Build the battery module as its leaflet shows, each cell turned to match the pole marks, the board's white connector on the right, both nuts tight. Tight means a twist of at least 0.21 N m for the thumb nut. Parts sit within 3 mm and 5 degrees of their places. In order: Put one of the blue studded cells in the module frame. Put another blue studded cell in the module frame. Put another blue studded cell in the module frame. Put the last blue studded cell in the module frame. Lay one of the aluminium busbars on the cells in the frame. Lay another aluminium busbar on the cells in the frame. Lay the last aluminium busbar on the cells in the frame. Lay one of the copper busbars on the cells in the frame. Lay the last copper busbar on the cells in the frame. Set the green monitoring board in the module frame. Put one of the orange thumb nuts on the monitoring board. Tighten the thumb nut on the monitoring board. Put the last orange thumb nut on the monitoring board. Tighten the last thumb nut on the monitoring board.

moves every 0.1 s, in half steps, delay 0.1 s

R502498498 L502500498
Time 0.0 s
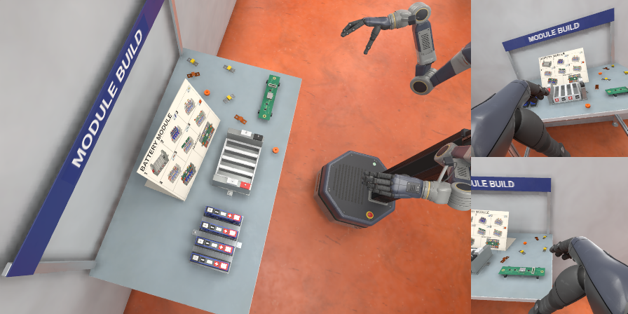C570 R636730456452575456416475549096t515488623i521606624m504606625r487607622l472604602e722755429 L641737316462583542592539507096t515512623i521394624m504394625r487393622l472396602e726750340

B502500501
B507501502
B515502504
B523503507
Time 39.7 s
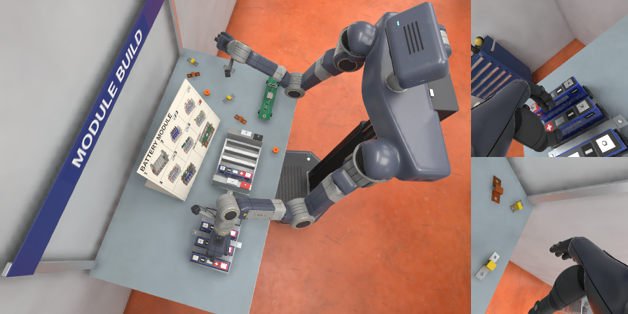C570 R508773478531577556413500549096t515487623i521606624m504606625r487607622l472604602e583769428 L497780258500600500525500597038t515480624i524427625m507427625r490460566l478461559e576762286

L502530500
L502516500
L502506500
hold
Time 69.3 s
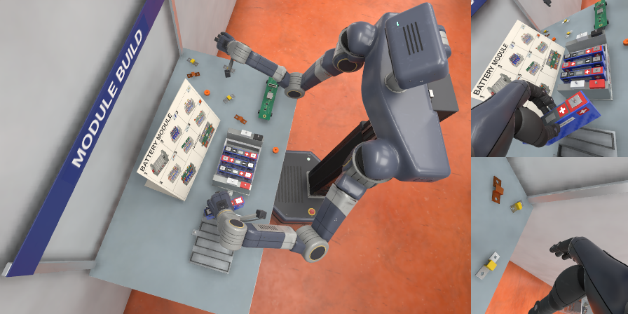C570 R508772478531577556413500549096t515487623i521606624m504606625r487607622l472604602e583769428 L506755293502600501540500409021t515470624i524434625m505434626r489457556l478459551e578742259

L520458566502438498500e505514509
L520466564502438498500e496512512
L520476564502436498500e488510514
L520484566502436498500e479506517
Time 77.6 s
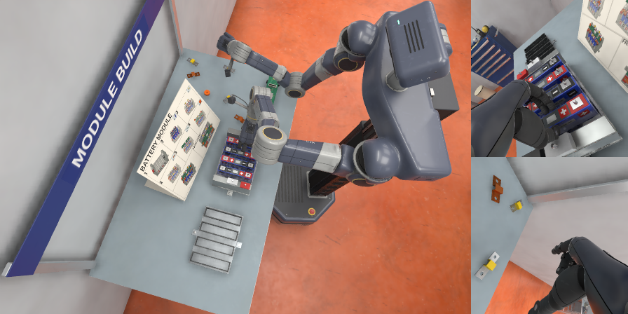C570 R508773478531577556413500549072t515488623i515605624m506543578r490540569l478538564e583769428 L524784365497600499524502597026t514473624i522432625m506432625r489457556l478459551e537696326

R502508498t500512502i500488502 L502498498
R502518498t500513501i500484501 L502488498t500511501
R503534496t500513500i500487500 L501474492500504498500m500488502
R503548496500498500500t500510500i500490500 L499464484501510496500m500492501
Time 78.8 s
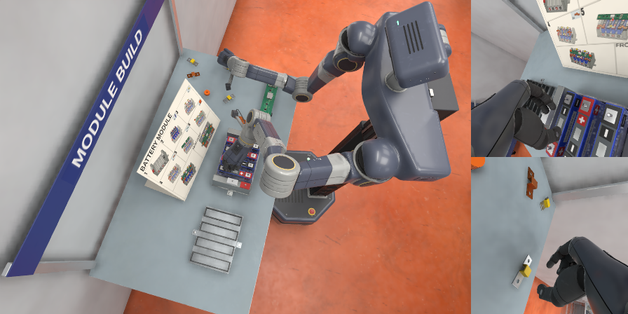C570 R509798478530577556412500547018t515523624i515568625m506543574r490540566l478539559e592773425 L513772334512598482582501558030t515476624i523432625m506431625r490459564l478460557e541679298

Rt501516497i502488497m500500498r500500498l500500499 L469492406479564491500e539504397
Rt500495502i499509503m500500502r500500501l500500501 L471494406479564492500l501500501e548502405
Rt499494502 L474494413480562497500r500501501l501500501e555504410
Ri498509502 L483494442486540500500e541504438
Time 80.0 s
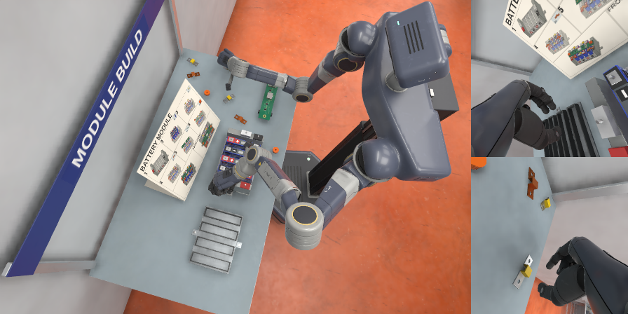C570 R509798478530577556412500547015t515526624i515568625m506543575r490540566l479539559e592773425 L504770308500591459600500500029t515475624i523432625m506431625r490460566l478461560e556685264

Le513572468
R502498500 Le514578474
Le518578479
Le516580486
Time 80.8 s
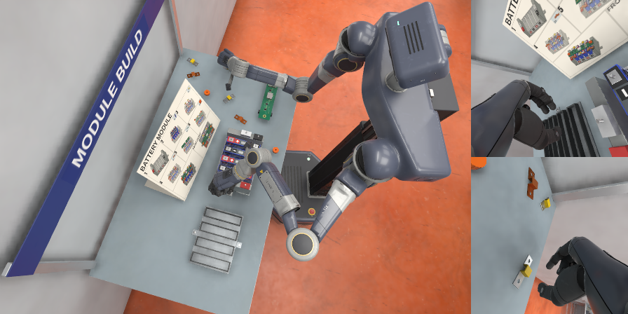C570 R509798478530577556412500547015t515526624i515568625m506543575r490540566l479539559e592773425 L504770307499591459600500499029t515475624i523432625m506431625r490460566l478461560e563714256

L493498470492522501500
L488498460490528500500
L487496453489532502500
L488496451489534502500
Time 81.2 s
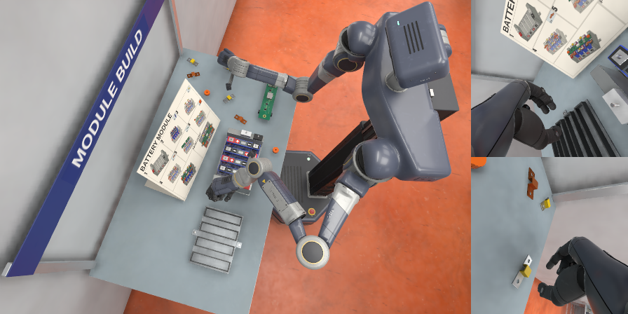C570 R509798478529577557411500546015t515526624i515568625m506543575r490540566l479539559e592773425 L501770300491588454598500481029t515475624i523432625m506431625r490460566l478461560e569713251

L488496451489534504500e550468468
R502500500 L488496451489534504500
L488496451491532505500
L490496452491532505500
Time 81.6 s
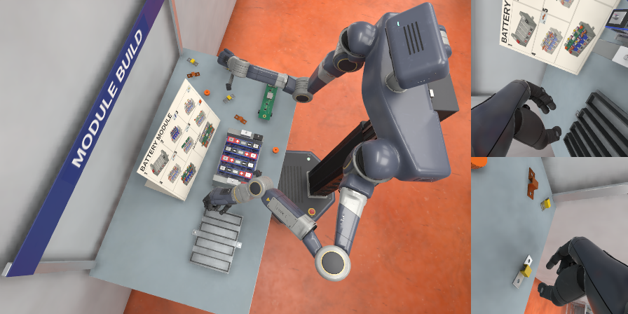C570 R509798478529577557411500546015t515526624i515568625m506543575r490540566l479539559e592773425 L497769289476583451590500456029t515475624i523432625m506431625r490460566l478461560e580707244

L492496460493526505500
L494496473495518505500
L496498485497510504500
hold
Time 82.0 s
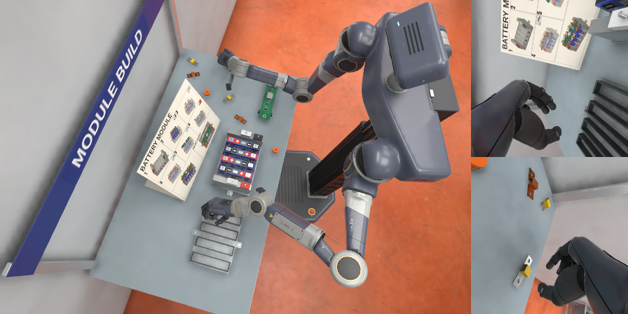C570 R509798478529577557411500546015t515526624i515568625m506543575r490540566l479539559e592773425 L495768281464580451581500441029t515475624i523432625m506431625r490460566l478461560e589702241

L502498502
L504498503500500500500
R502500500
R502512500
R502526502
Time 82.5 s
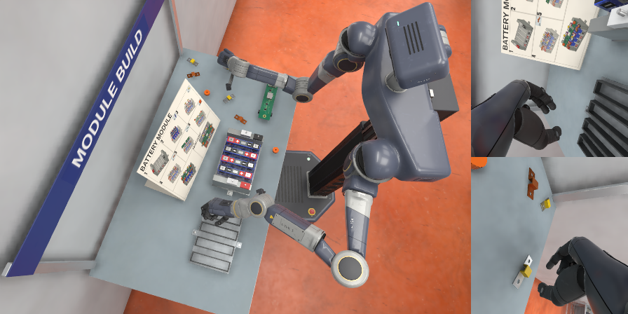C570 R508798478529577557411500546015t515526624i515568625m506543575r490540566l479539559e592773425 L495768281464580452580500440029t515475624i523432625m506431625r490460566l478461560e590702240

R504536503
R502540502
R502534500
R502520500
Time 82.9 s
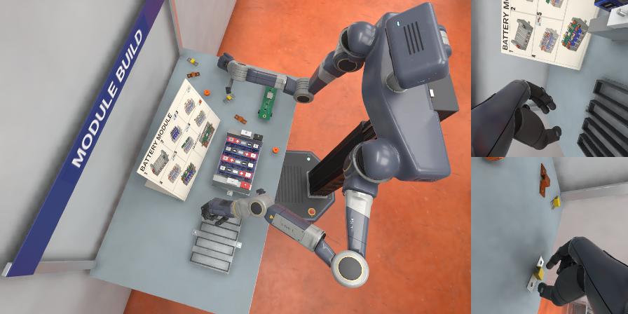C570 R509807478530577557411500546015t515526624i515568625m506543575r490540566l479539559e594773425 L495768281464580452580500440029t515475624i523432625m506431625r490460566l478461560e590702240

R502508500
hold
hold
Rt501503500i500497500
Rt501505500i501495500
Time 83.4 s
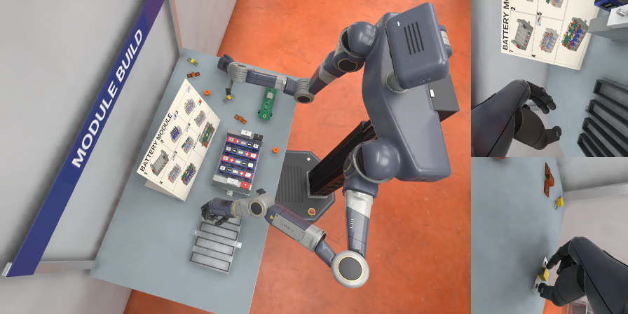C570 R508807478529577557411500546015t514525624i515568625m506543575r490540566l479539559e594774425 L495768281464580452580500440029t515475624i523432625m506431625r490460566l478461560e590702240

Ri501494500
Rt501505500i501494500
Rt501504500i501493500
Rt500504500i501493499
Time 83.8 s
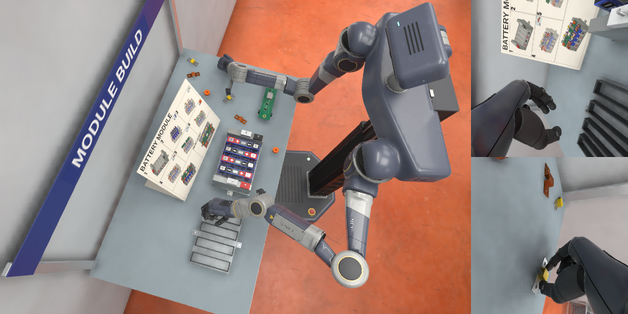C570 R508807478529577557411500546008t515531624i515564626m506543574r490540566l479539559e594774425 L495768281464580452580500440029t515475624i523432625m506431625r490460566l478461560e590702240

Rt500499500i501492499
Rt500499500i501492500
Rt501504499i501495499
Rt501512497i501492496m500500498r500500498l500500498
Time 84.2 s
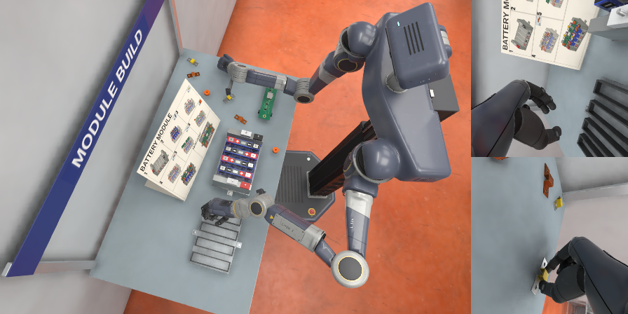C570 R508807478529577557411499546005t515530625i516558627m506543574r490540566l479539559e594774425 L495768281464580452580500440029t515475624i523432625m506431625r490460566l478461560e590702240

Rt502517495i503488494m500500497r500500497
Rt502517495i503487495m500500497l501500497
Ri502486495m500500497r500500497
Rt501515495m500500497r500500497l501501498
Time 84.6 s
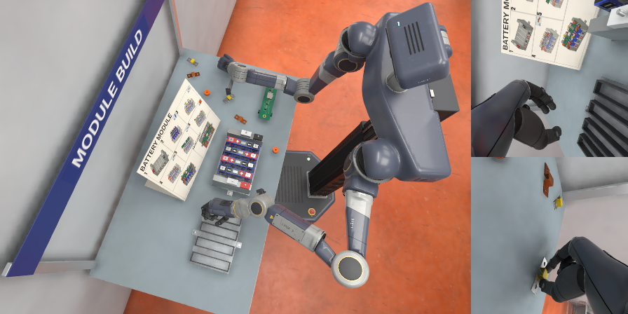C570 R509807478529577557411499546003t515533624i516558626m506544571r490540563l479539556e594774425 L495768281464580452580500440029t515475624i523432625m506431625r490460566l478461560e590702240

Rm500500497r500500497l500500498
Rm500500497r500500497l500500498
hold
Rm500500497r500501497l500501498
R502496500
R503488496m500500497l500501498
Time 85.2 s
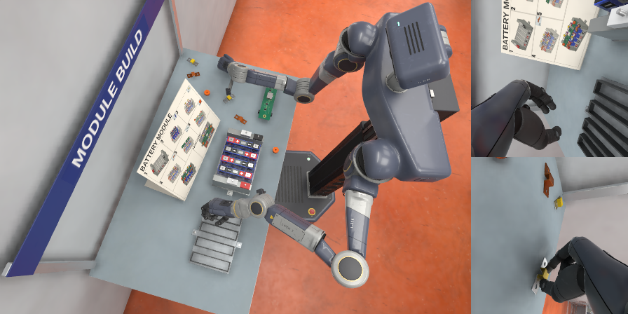C570 R508807478529577557411500546003t515533624i516558625m506544566r491541558l479540553e594774425 L495768281464580452580500440029t515475624i523432625m506431625r490460566l478461560e590702240

R502474478500492500500t501512497i502488496m500500497r499501498
R504466454500482500500t501508498i501492497m500501498l500501499
R504464426500472500500t501507498i501493498r499502499
R502464401500464500500m500500501r500501501l500500501
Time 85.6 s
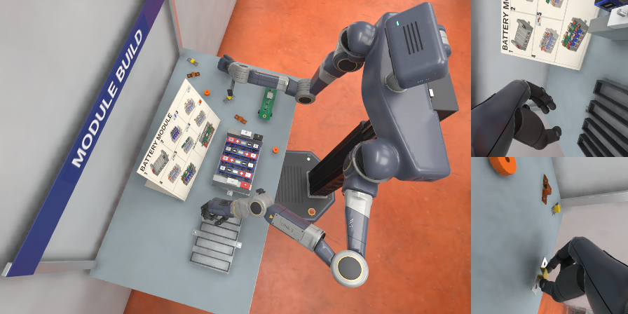C570 R508802471524577559407500538004t515532624i516559625m507545563r490542556l478541551e598775423 L495768281464580452580500440029t515475624i523432625m506431625r490460566l478461560e590702240

R502466389500458500500t501508498 L502498500
R501468383500456500500t501509498i502490497
R501470381500456500500t501510497i502489496m500500499r500500499l500500499
R503470383500456498500t501512497i502488496m500501499
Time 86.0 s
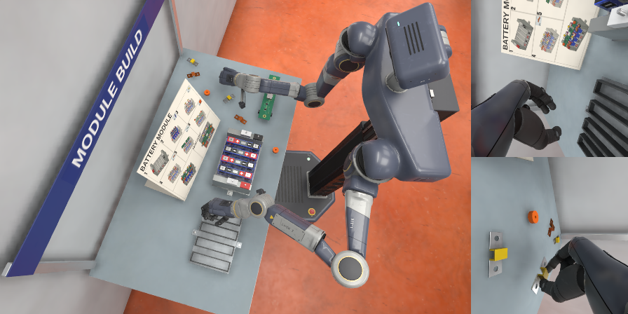C570 R508795449506577564401499510004t515533624i516559626m507544564r490543557l478541552e605776420 L495768281464580452580500440029t515475624i523432625m506431625r490460566l478461560e590702240

R503468383500456498500t502513496i502487495l500501499
R503468383498456500500t502515495i502486495r500501499
R501470385498454500500
R501470385498454500500
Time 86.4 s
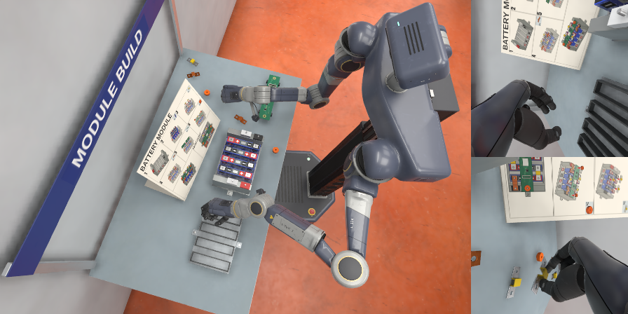C570 R507788422485577562403500477004t515533624i516559625m507545563r490543556l478542551e608776420 L495768281464580452580500440029t515475624i523432625m506431625r490460566l478461560e590702240

R501468385498456500500
R503468385500456500500t501513496i502487495
R503470385500456500500t501511497i502488496
R500470387498454500500t501510497i502490497m500500499e453490500
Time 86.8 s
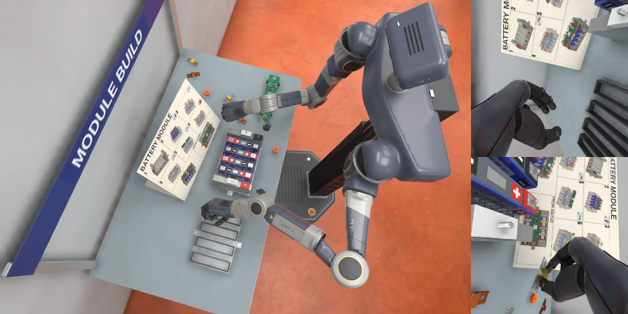C570 R506781392463577552419501441004t515533624i516559625m507545563r490543556l478542551e602776419 L495768281464580452580500440029t515475624i523432625m506431625r490460566l478461560e590702240

R500470387498454500500t501509498i501491498
R500474387498456500500t501510497i501489497
R501480385498454500500t501512497i502488496
R500486387498454502500t501513496i502486495
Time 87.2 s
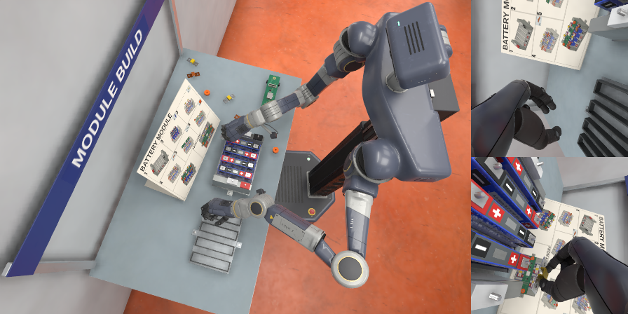C570 R505775366448577536444501417004t515533624i516559626m507545562r490543556l478542551e589772417 L495768281464580452580500440029t515475624i523432625m506431625r490460566l478461560e590702240

R500496399498460502500t502515495i503485494
R500504415498466500500
R499508443498476500500
R501510470498486500500
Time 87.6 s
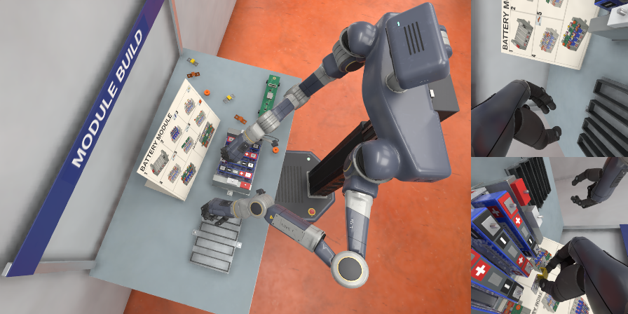C570 R505774345440577521468501405004t515533624i516559626m507545562r490543556l478542551e582769414 L495768281464580452580500440029t515475624i523432625m506431625r490460566l478461560e590702240

R502506488t501512497i501488496
Rt501508498i500492498
Rt501506498i500493498m500500501r500500501
Rm500500502r500499501l501499501
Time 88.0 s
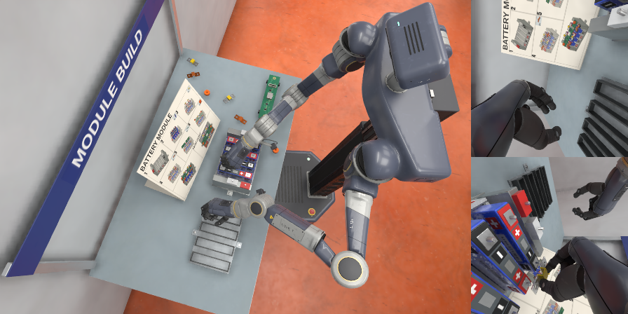C570 R505776340439577517474500404004t515533624i516559626m507545562r490543556l478542551e581769414 L495768281464580452580500440029t515475624i523432625m506431625r490460566l478461560e590702240

Rm500499502
R502500502r500499501
R501500504
R501500504
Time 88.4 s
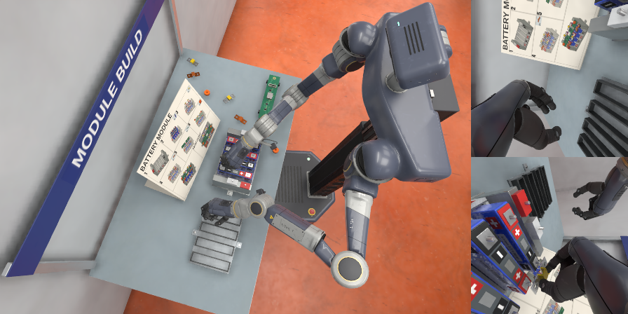C570 R505776341439577517473500404004t515532624i516559626m507544564r490542557l478541552e581769414 L495768281464580452580500440029t515475624i523432625m506431625r490460566l478461560e590702240

hold
hold
R502500500500496500500
R502502500
R502506500500496500500
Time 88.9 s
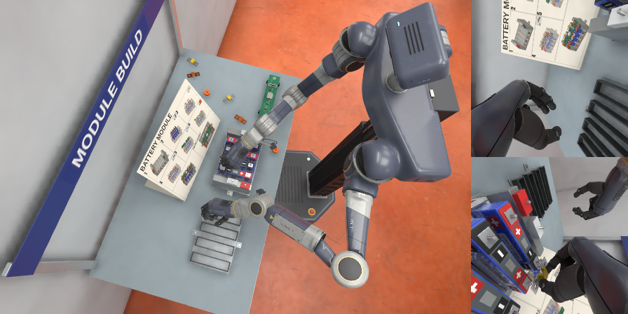C570 R504776341439577516475500403004t515532624i516559626m507544564r490542557l478541552e581769414 L495768281464580452580500440029t515475624i523432625m506431625r490460566l478461560e590702240

R502512500
R502514502
R502512502
R502510502
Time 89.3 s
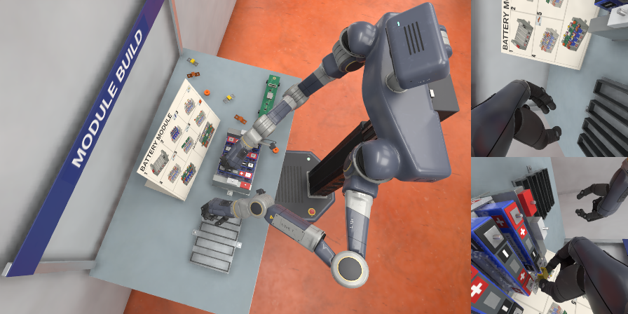C570 R504779340438577515476500403004t515532624i516559626m507544564r490542557l478541552e582769415 L495768281464580452580500440029t515475624i523432625m506431625r490460566l478461560e590702240

R502506502
hold
R504500503
hold
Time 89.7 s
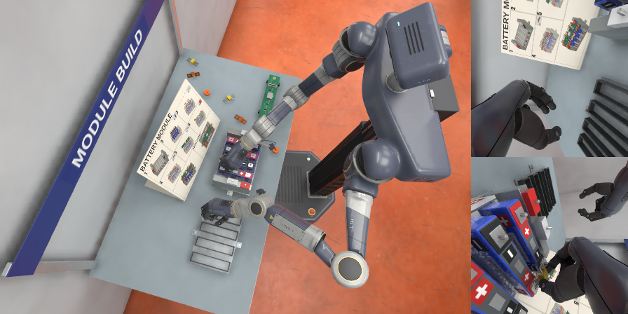C570 R504780340438577515476500403004t515532624i516559626m507544564r490542557l478541552e583770415 L495768281464580452580500440029t515475624i523432625m506431625r490460566l478461560e590702240

hold
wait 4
R504498503
hold
hold
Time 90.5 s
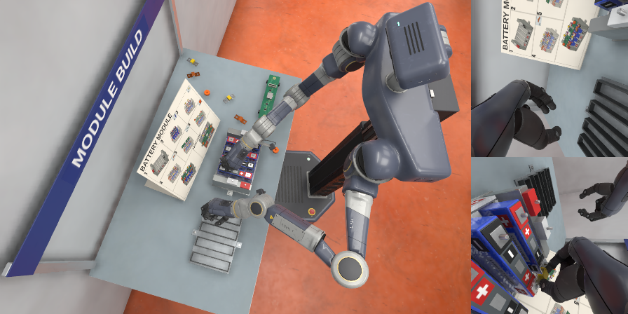C570 R505780340438577515476500403004t515533624i516559626m507544564r490542557l478541552e583770415 L495768281464580452580500440029t515475624i523432625m506431625r490460566l478461560e590702240

Rt501505499i501494498m500500501l500500501
Rt500502500i500498500l500500501
Rt500499500i500501500m500500499l500500499
Rt500498500i500502500m500500499l500500499
Rt500496500i500503500
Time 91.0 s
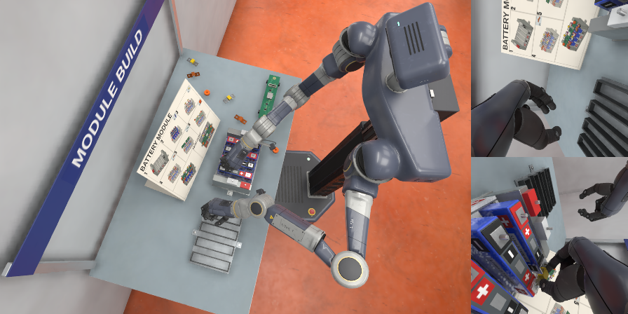C570 R505780341438577515476500403005t515532624i515561626m507544564r490542557l478541552e583770415 L495768281464580452580500440029t515475624i523432625m506431625r490460566l478461560e590702240

Rt500495500i499504500
Rt500493500i499507499m500500502r500500503l500500501
Rt501492500m500499507r500499504l501498506
Rt502492501i500506500
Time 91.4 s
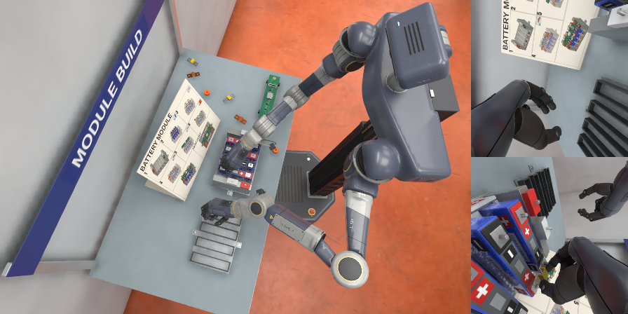C570 R505780341438577515476500403009t514529623i515564625m507544565r490542559l478541552e583770415 L495768281464580452580500440029t515475624i523432625m506431625r490460566l478461560e590702240

Rt502493501i500505500l500500502
Rm499500502r500500502l500500502
Rt502496501i499504501m499500502
Rm500500502r500500502
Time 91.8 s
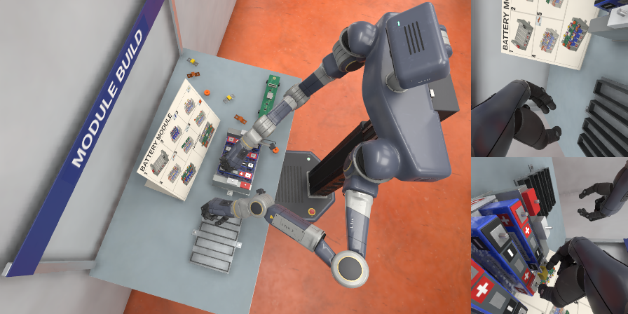C570 R505780341438577515476500403016t514524624i515566624m507543571r490541562l478540557e583770415 L495768281464580452580500440029t515475624i523432625m506431625r490460566l478461560e590702240

Rm500500502r500500502l501500502
Rt503501500
Rm500501502r500500502
R504490501t502503500i500502501
R504476501t502503500r500499501
R502458500t501503500i500499500
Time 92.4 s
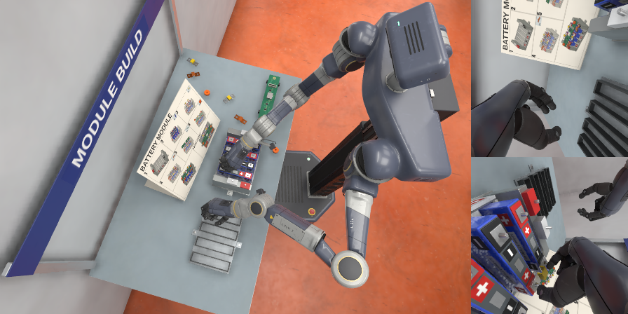C570 R505779341438577515476500403019t515522625i515569626m507543574r490541566l479539560e583770415 L495768281464580452580500440029t515475624i523432625m506431625r490460566l478461560e590702240

R500446502t499504500i500497500
R502452502
R504468503
R504484503
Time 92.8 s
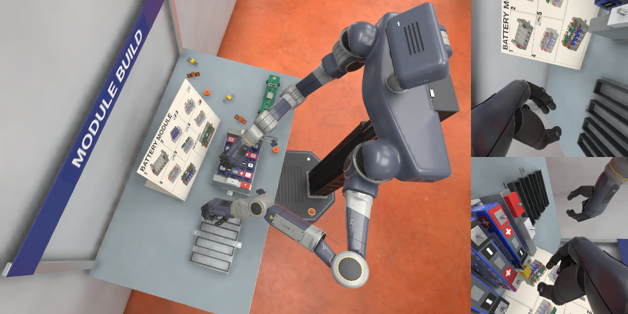C570 R505770341438577515476500403014t516527625i515568626m507544574r490540566l479539560e578767413 L495768281464580452580500440029t515475624i523432625m506431625r490460566l478461560e590702240

Ri500499499
R502498500
hold
hold
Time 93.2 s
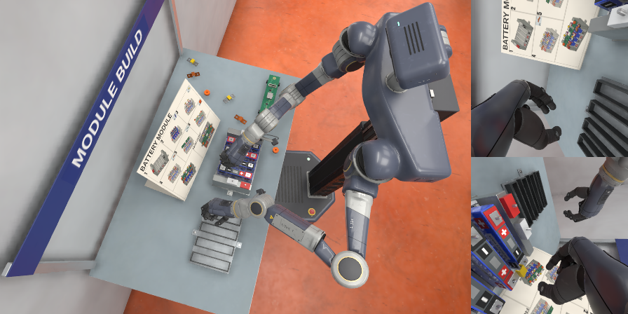C570 R505768340438577515476500403012t515527625i515566625m507544575r490540566l479539560e577767413 L495768281464580452580500440029t515475624i523432625m506431625r490460566l478461560e590702240

R501498504
Re486506500 L502496502e496492501
R502498502e480514497 Le496494501
Re479518492 Le498498502
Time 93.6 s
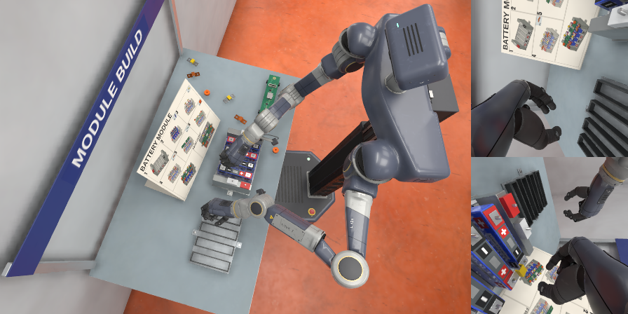C570 R505768341438577515476500403012t515527625i515566625m507544575r490540566l479539560e576767413 L495768281464580452580500440029t515475624i523432625m506431625r490460566l478461560e589701240

Re477518490 Le500500502
Re477520490 Le502502502
Re477520490 Le501504504
Re479516491 Le501504504
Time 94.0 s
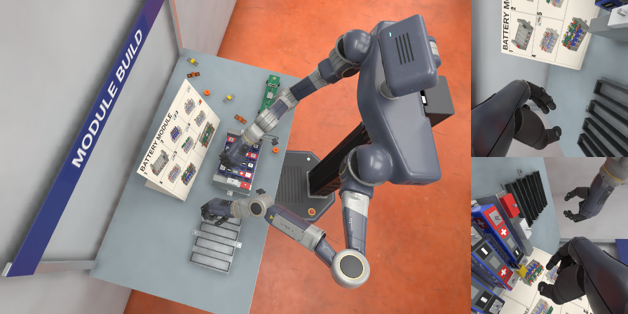C570 R505768340438577515476500403012t515527625i515566625m507544575r490540566l479539560e571773411 L494768281464580452580500440029t515475624i523432625m506431625r490460566l478461560e590701241

Re483514493 Le501502504
R502500502e487510494 L502500502e499502504
Re492506497 Le500504502
hold
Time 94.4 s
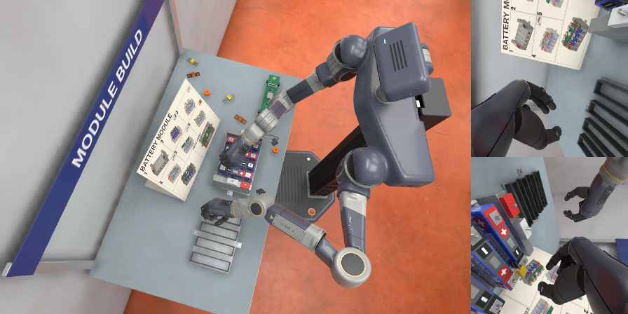C570 R505768341438577515476500403012t515527625i515566625m507544575r490540566l479539560e568776410 L494768281464580452580500440029t515475624i523432625m506431625r490460566l478461560e591702242

hold
hold
hold
R505502517500506498500t500498499i500502500
R511504534499514496500
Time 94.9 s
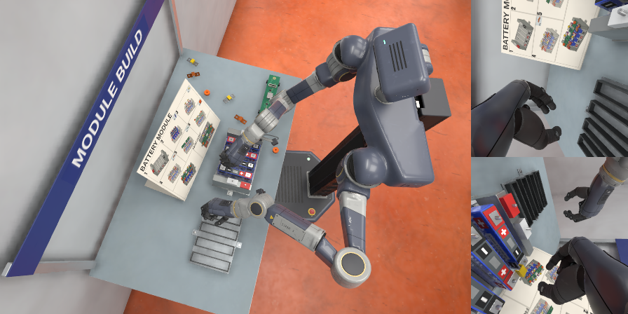C570 R505768341439577516476500403012t515527625i515566625m507544575r490540566l479539560e568776410 L494768281464580452580500440029t515475624i523432625m506431625r490460566l478461560e591702242

R517508559497526493500t500498500
R519512584495538491500 L504498503
R516514602495544491500
R512514611496548489500
